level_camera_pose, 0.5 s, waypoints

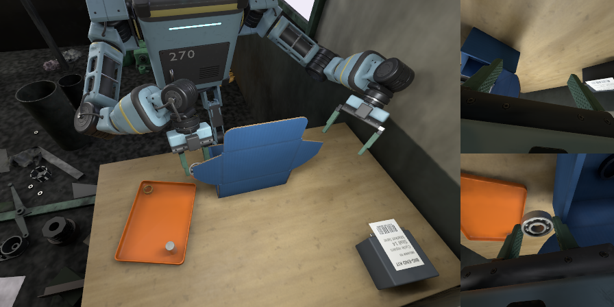R -79 520 358, 16 91 -39, 92 1 39, 51. L 360 485 446, -43 81 -40, 68 0 -73, 110. Base. Camera 1483, 2 78 62, 100 -3 0
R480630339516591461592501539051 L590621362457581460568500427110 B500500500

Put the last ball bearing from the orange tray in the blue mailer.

R507628344511590458597501526040
